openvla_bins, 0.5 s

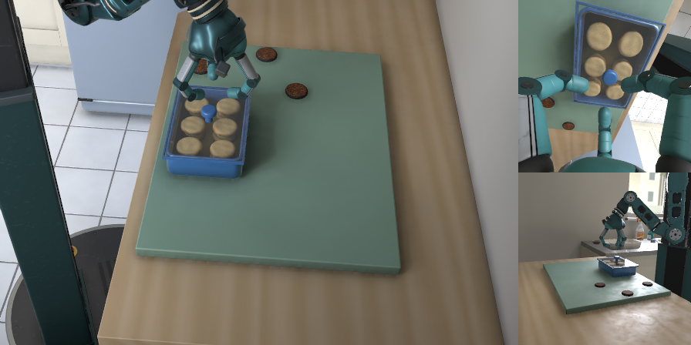R -74 -137 1215, -6 68 73, -93 -31 21, 46, tips 0 -31 137, 27 16 137, -27 16 136. Base. Camera 1829, 4 -70 -72

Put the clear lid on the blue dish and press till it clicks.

163 118 86 128 107 104 78 128 128 128 128 128 128 128 128 128 128 128 128
